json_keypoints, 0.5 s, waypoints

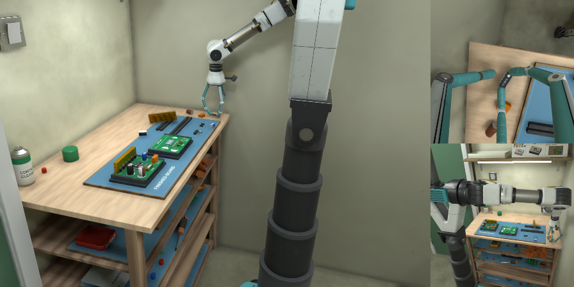R 403 -626 21, -2 -5 -100, 35 93 -5, 29, tips 0 -19 199, 20 9 199, -20 10 199. Base. Camera 17 828 567, 23 -88 -42, -96 -27 3
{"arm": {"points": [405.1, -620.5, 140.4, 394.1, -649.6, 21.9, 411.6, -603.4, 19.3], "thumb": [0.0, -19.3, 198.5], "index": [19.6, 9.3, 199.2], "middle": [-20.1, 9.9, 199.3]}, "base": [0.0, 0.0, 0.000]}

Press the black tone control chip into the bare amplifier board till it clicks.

{"arm": {"points": [405.5, -615.6, 149.3, 396.7, -637.7, 30.4, 409.5, -605.4, 28.5], "thumb": [0.0, -19.8, 198.6], "index": [14.3, 8.2, 198.2], "middle": [-14.7, 8.7, 198.0]}, "base": [0.1, 0.2, 0.000]}
